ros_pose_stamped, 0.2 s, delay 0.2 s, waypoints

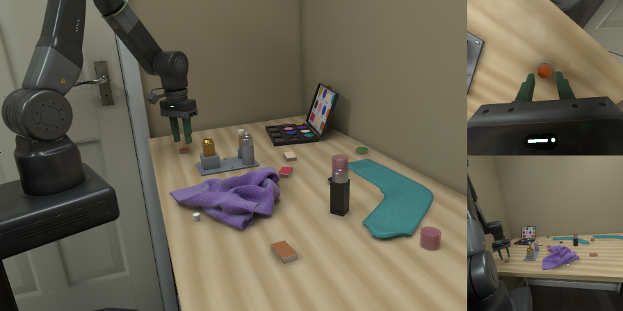R 442 42 45, 1 -1 -100, -32 95 -1, 38. Base. Camera -64 -1005 391, 52 79 -34, 82 -57 -8
pose: {position: {x: 0.4417, y: 0.0418, z: 0.0447}, orientation: {x: -0.161, y: 0.987, z: -0.004, w: 0.003}}
gripper: {position: 0.0376}
base: {forward: 0.0000, left: 0.0000, turn_left: 0.000}

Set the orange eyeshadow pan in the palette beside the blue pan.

pose: {position: {x: 0.4417, y: 0.0418, z: 0.0297}, orientation: {x: -0.161, y: 0.987, z: -0.004, w: 0.003}}
gripper: {position: 0.0416}
base: {forward: 0.0003, left: 0.0008, turn_left: 0.000}
